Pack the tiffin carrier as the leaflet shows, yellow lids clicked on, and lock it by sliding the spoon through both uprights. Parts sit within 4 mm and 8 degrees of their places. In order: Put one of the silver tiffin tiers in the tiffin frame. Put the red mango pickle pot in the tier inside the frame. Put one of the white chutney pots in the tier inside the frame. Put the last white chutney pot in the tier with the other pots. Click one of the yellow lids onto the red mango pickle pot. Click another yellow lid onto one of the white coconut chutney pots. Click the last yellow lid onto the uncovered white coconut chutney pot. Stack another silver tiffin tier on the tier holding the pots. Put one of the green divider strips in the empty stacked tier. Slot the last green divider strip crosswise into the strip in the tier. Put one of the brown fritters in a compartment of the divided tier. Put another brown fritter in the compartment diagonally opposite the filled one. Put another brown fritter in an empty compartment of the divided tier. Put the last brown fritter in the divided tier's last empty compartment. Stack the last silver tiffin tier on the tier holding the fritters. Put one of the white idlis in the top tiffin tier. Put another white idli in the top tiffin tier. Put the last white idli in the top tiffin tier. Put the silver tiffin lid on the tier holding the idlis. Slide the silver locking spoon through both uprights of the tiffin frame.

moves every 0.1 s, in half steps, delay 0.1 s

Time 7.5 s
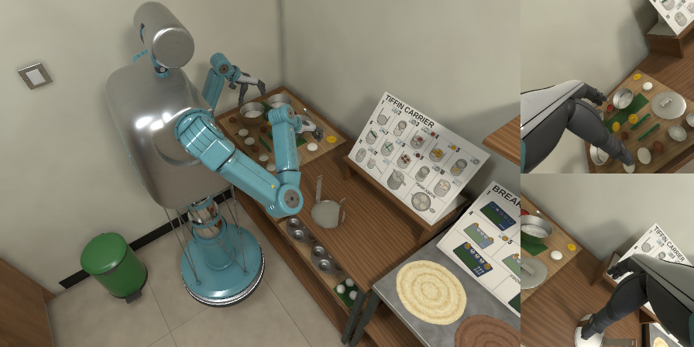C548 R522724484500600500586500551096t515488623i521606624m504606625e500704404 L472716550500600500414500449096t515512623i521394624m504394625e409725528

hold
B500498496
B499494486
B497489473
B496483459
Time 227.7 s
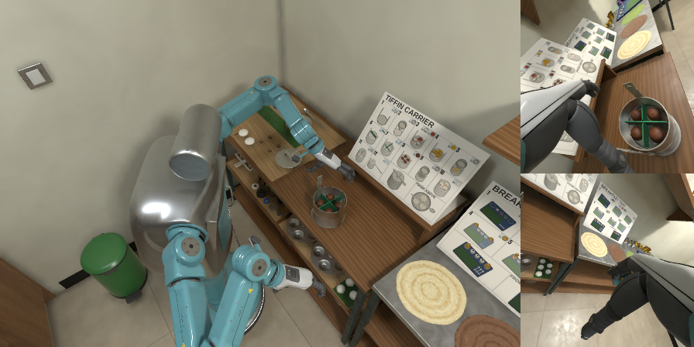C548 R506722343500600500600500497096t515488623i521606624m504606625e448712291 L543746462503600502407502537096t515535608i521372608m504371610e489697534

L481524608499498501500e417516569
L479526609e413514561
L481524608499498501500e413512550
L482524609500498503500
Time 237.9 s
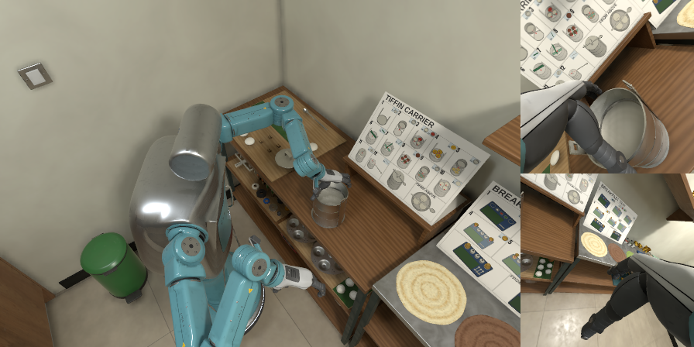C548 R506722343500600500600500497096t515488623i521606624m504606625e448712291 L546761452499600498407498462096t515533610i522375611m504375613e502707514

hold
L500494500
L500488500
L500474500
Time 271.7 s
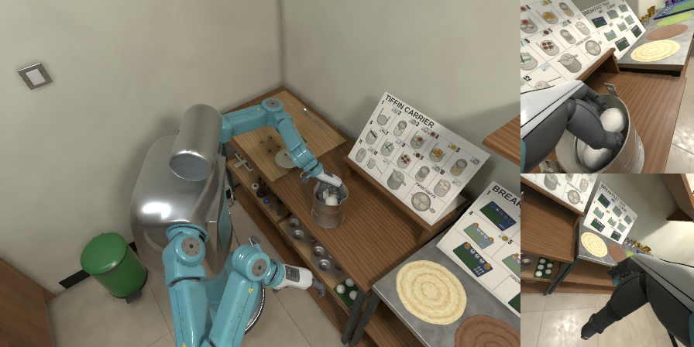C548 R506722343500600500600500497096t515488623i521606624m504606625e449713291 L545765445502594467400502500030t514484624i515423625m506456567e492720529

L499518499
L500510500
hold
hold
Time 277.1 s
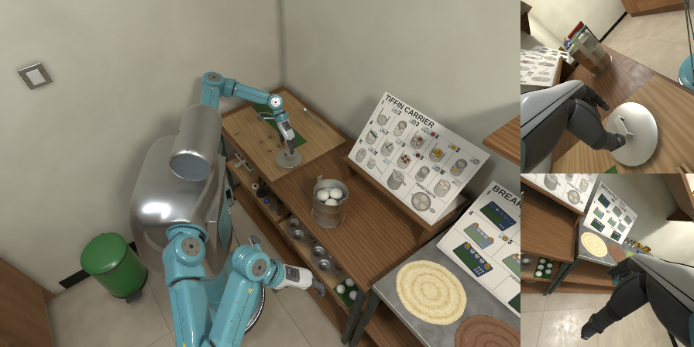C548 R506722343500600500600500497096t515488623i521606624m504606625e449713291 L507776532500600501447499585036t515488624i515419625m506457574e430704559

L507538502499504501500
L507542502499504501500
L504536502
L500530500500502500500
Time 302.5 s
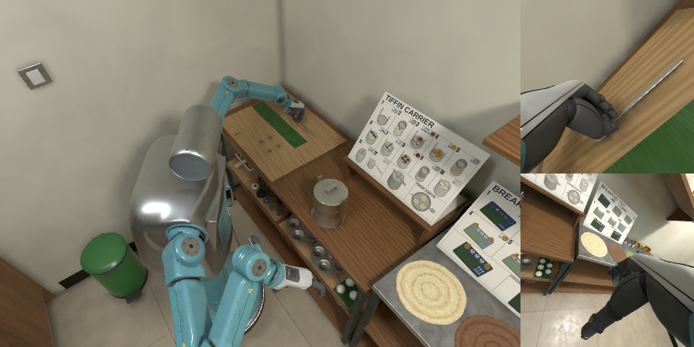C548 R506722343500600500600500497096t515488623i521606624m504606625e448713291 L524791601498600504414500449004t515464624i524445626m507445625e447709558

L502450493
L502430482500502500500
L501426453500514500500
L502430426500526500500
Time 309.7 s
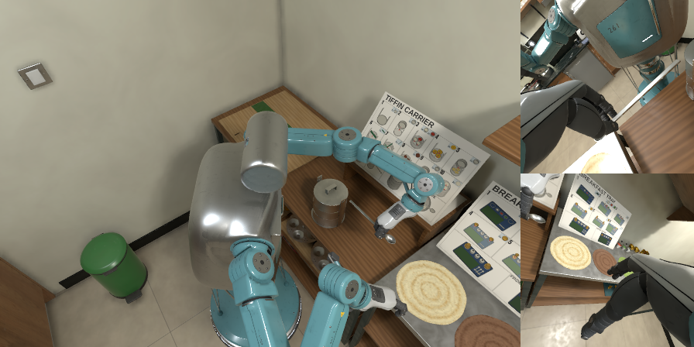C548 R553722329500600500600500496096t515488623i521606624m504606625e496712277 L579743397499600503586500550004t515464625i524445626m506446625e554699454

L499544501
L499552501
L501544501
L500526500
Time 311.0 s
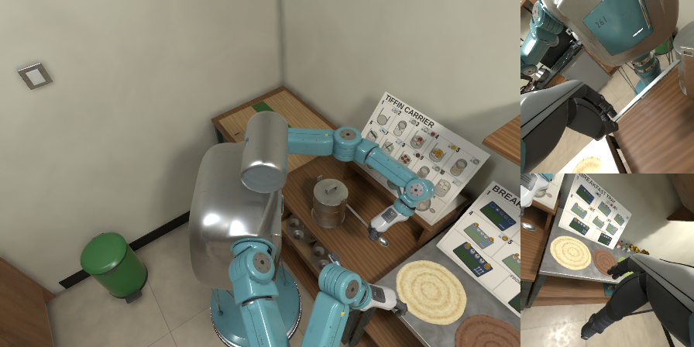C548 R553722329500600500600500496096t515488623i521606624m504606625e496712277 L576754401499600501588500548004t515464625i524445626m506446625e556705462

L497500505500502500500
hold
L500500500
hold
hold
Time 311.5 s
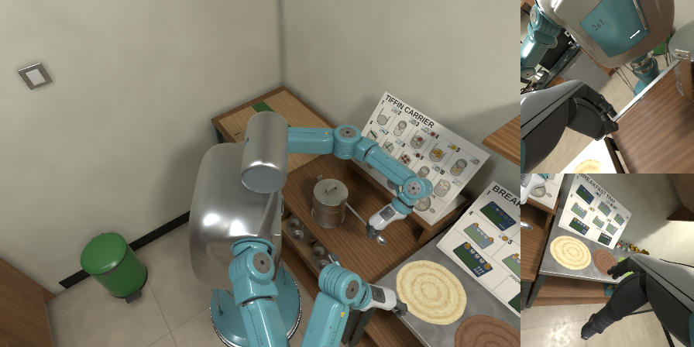C548 R553722329500600500600500496096t515488623i521606624m504606625e496712277 L575754402499600501589500547004t515464625i524445626m506446625e556706464

L497500500e500492503
hold
hold
Lt501489496i500505499
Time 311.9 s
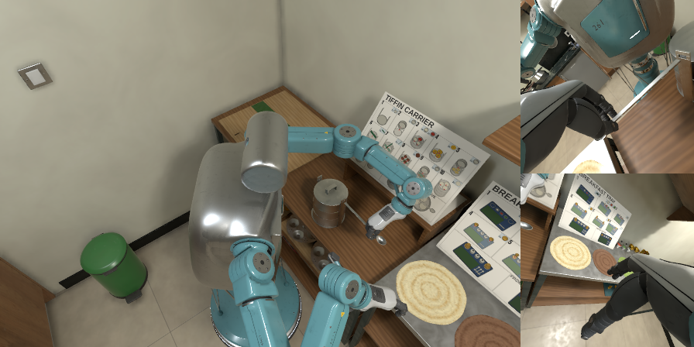C548 R553722329500600500600500496096t515488623i521606624m504606625e496712277 L575754402499600501589500547004t515464625i524445626m506446625e556705465

hold
hold
L499500501
L497500505t501493498i498504498m500504498
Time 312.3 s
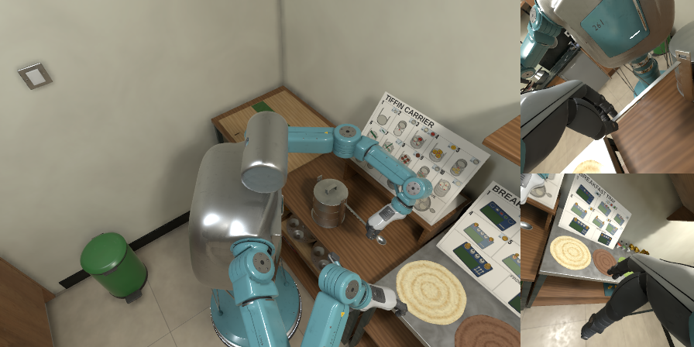C548 R553722329500600500600500496096t515488623i521606624m504606625e496712277 L575754402499600501589500547004t515464624i525445626m506445625e556705465

L497500508
L497500508
L495500507
L494500508
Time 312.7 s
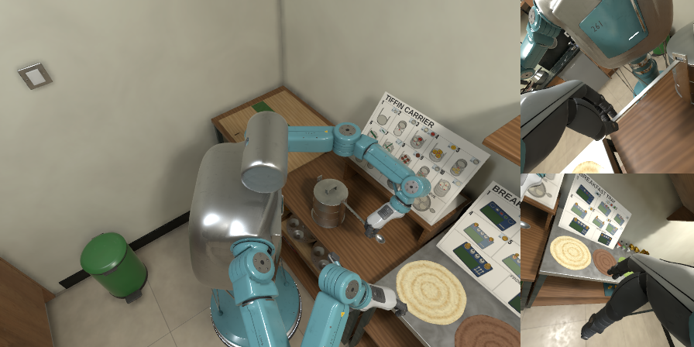C548 R553722329500600500600500496096t515488623i521606624m504606625e496712277 L574754404499600501589500547004t515464624i524445626m506446625e556705467

L495500507
hold
hold
hold
L492500515501498499500
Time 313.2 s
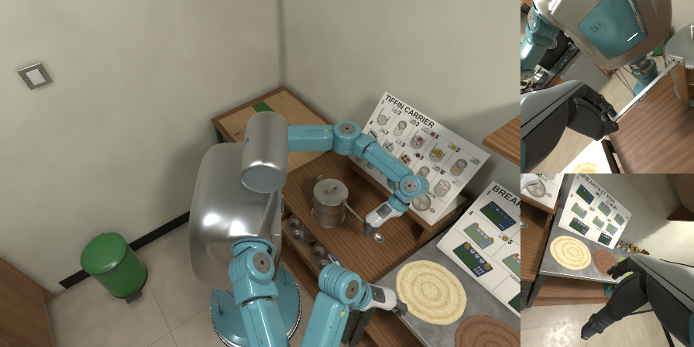C548 R553722329500600500600500496096t515488623i521606624m504606625e496712277 L573754405499600501589500547004t515464624i524445626m506446625e556705469

L483500529
L475498541
L469498549501500501500
L467498556e489496572
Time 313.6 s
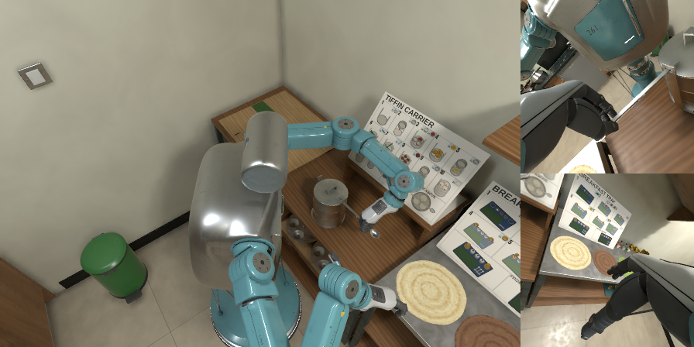C548 R553722329500600500600500496096t515488623i521606624m504606625e496712277 L570754410500600502588499547004t515464624i524445626m506446625e556705476

L464500559t501490497i500505499m500504498e486494571
L462500560t501489496i499505498
L461500559i499506498m500505497
L467500550
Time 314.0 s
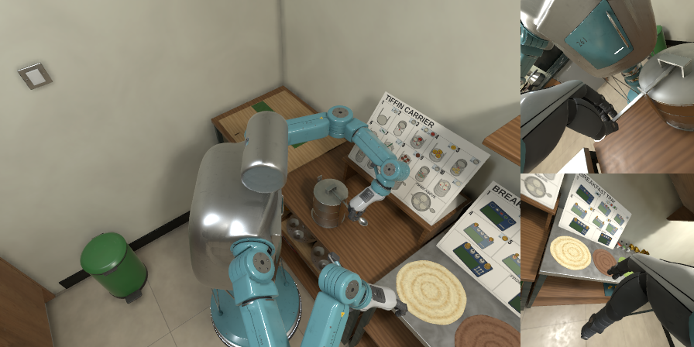C548 R553722329500600500600500496096t515488623i521606624m504606625e496712277 L563754422500600502588499547004t515464624i524445626m506446625e553704491

L475500541
L486500523i499505498m499505498
hold
hold
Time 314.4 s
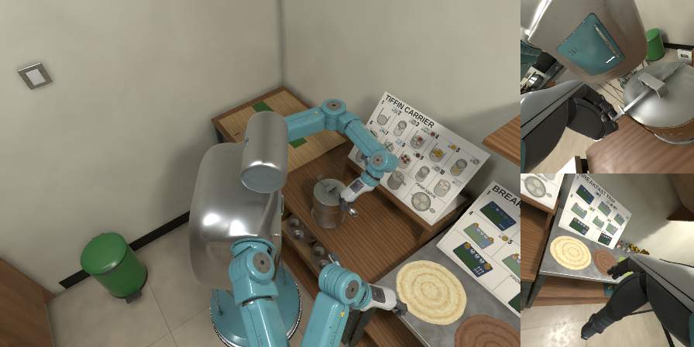C548 R553722329500600500600500496096t515488623i521606624m504606625e496712277 L557754431500600502588499547004t515464624i524445626m507446625e550705501

L500500500
hold
L498500504501498501500
L498500507
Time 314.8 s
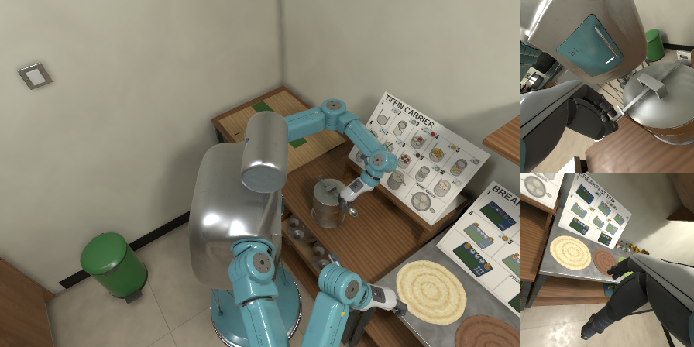C548 R553722329500600500600500496096t515488623i521606624m504606625e496712277 L557754431499600502588500547004t515464624i524445626m506446625e550705501

L497500508
L495498510
L495498507
L495500507
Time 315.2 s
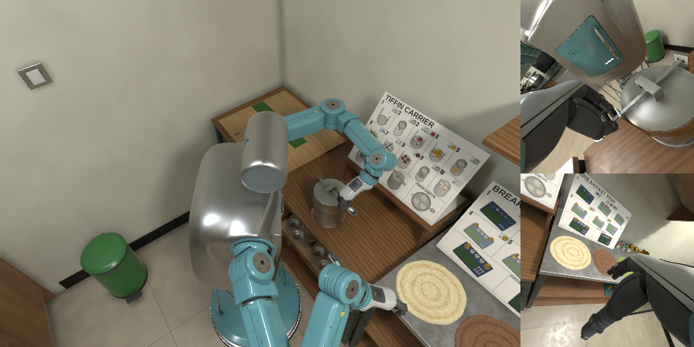C548 R553722329500600500600500496096t515488623i521606624m504606625e496712277 L556754433499600503588500548004t515464624i524445626m506446625e549705503

hold
hold
L500500500
hold
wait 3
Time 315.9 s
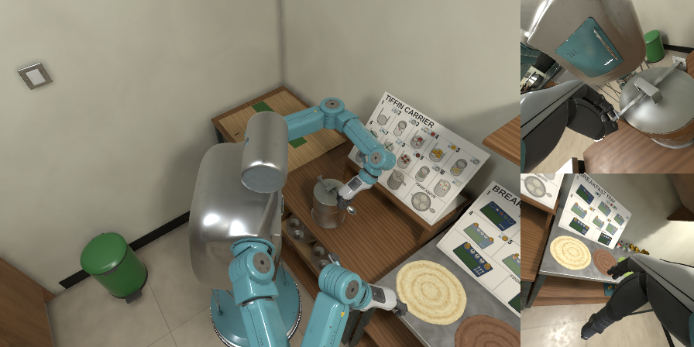C548 R553722329500600500600500496096t515488623i521606624m504606625e496712277 L556754433499600503588500548004t515464624i524445626m506446625e549705503

hold
Lt501494499i499502500m500503499
Lt500499500i500501500m500501500
Lt500501500i500499500m500499500
Lt500501500i500498500m500498500
Lt500502500i500497500m500497500
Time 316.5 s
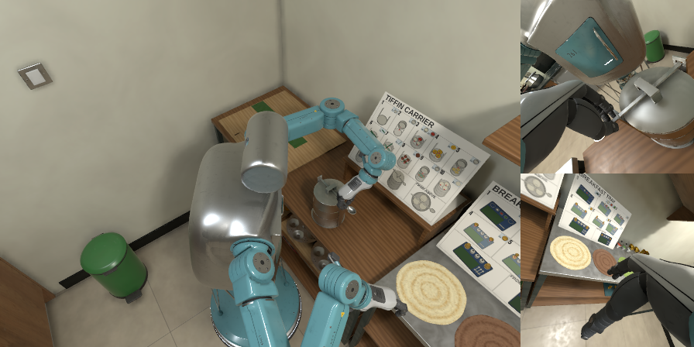C548 R553722329500600500600500496096t515488623i521606624m504606625e496712277 L556754433499600503588500548006t515466624i524445626m506445625e549705503

Lt500502500i500496500m500497500
Lt500506500i500490500m500493500
Lt501504500i500490499
Lt501502500i500494499m500495500
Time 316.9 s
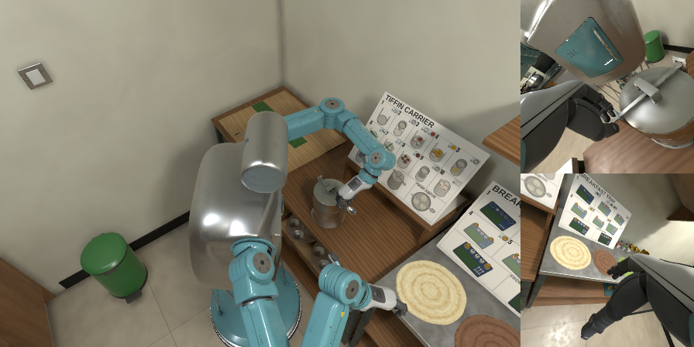C548 R553722329500600500600500496096t515488623i521606624m504606625e496712277 L556754433498600503588500548014t514469624i524440626m506441625e549705503

Li500499500
L500494500i500502501
L500482500
L512476489497498500500
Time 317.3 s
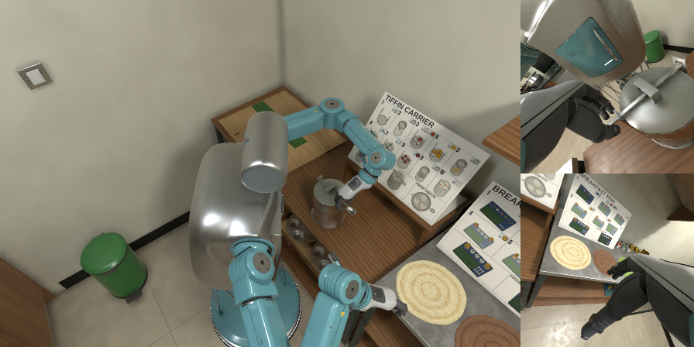C548 R553722329500600500600500496096t515488623i521606624m504606625e496712277 L556753433498600503588500548021t515471624i524434626m506436625e549705503

L532478469497496500500
L551488452497494500500
L563498441497494497500
L552512451497494497500
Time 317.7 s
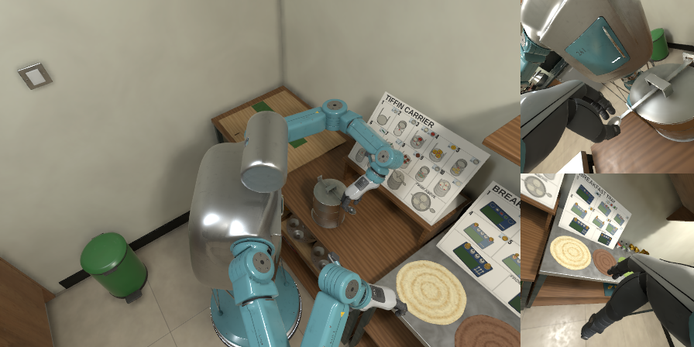C548 R553722329500600500600500496096t515488623i521606624m504606625e496712277 L562749428498600501586501550020t515471624i524436626m506436625e551704497

L529528472e507508472
L509530492
L501516499499500499500
hold
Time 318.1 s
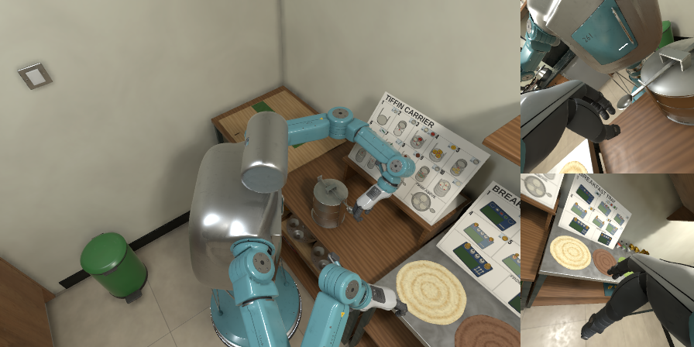C548 R553722329500600500600500496096t515488623i521606624m504606625e496712277 L569753421499600500585501553020t515471624i524436626m506436625e554705489

hold
hold
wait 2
L503500500
hold
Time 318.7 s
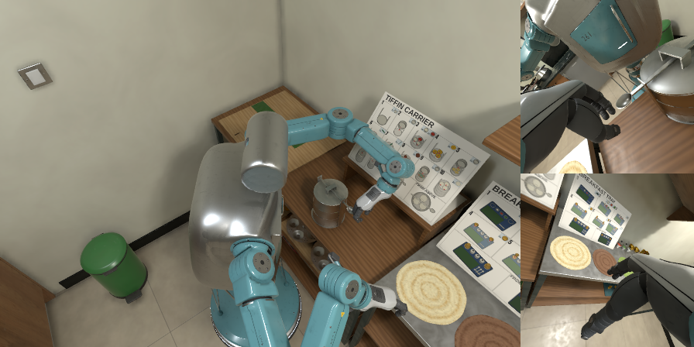C548 R553722329500600500600500496096t515488623i521606624m504606625e496712277 L569754421500600500585500553020t515471624i524436626m506436625e554706489

L500500500
hold
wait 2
L498500504
L494500508
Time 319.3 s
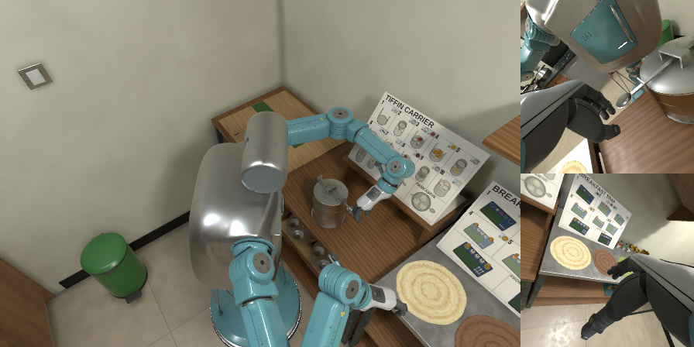C548 R553722329500600500600500496096t515488623i521606624m504606625e496712277 L569754421500600500585500553020t515471624i524436626m506436625e554706489

L492500509
L494498508
L494498508
L494500511
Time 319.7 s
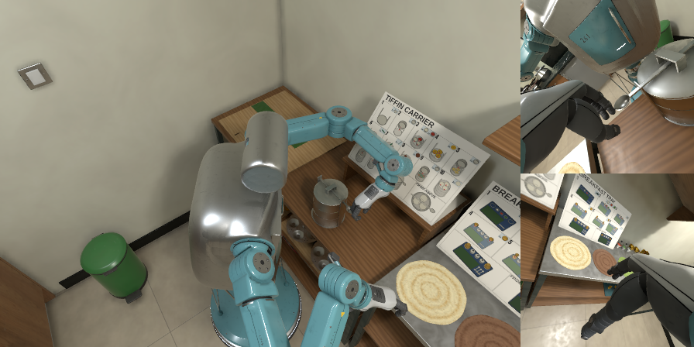C548 R553722329500600500600500496096t515488623i521606624m504606625e496712277 L568754423500600500585500553020t515471624i524436626m506436625e553706492

L494500511
L492500509
L494500508
L494500508
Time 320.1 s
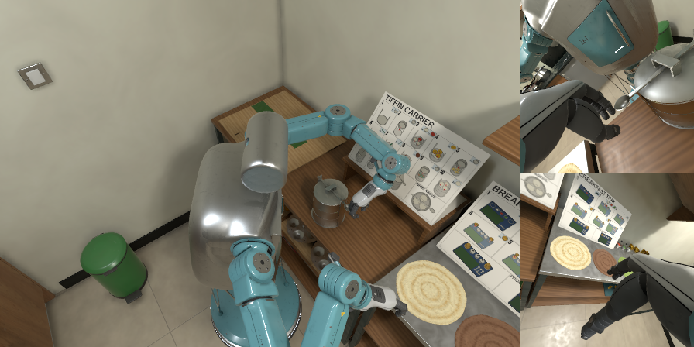C548 R553722329500600500600500496096t515488623i521606624m504606625e496712277 L566754425500600500585500553020t515471624i524436626m506436625e553706494

hold
hold
L500500500
L500500500501500499500
hold
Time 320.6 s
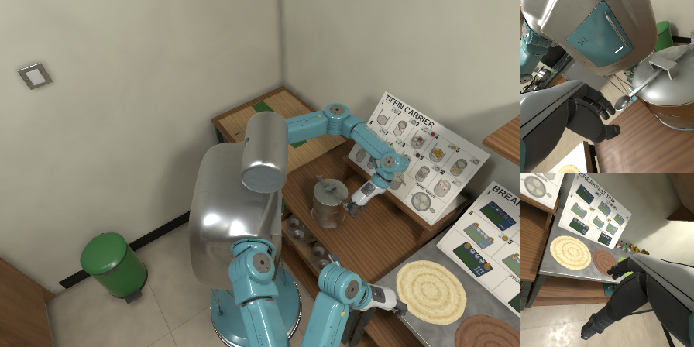C548 R553722329500600500600500496096t515488623i521606624m504606625e496712277 L566754426500600500585500553020t515471624i524436626m506436625e552706495

hold
L507488493t500502500i500498500m500498500
L514472485t500508500i500492500m500492500
L504446483t500513500i500487500m500487500
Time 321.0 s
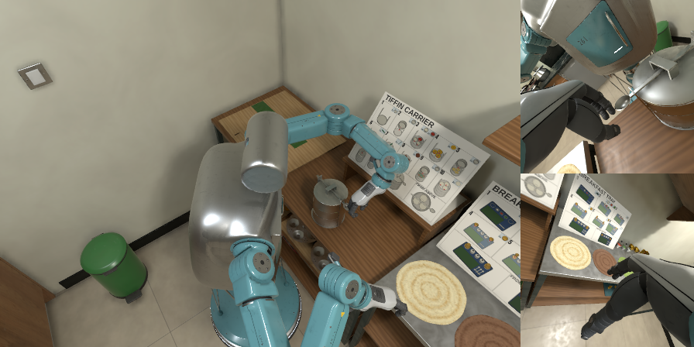C548 R553722329500600500600500496096t515488623i521606624m504606625e496712277 L566753425500600500585500553021t515471624i524435626m506435625e552705495

L489424491t500516500i500484500m500484500e500458494
L482416495t500513500i500487500m500488500e497452500
L483420496m500493500e496458501
L488438495e497470497
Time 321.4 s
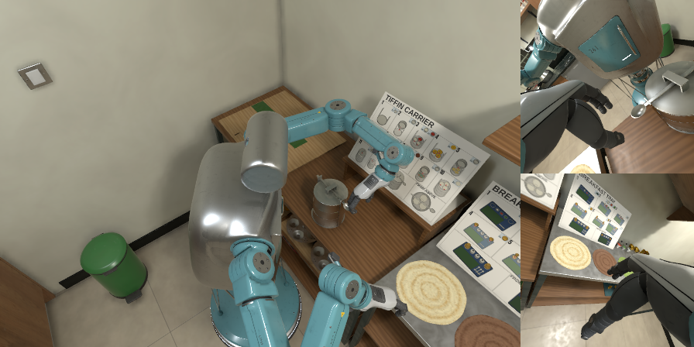C548 R553722329500600500600500496096t515488623i521606624m504606625e496712277 L565738423501600500585499553054t515487625i524418626m506418625e553698493

L492456497e499478496
L496478498
L499494499
hold
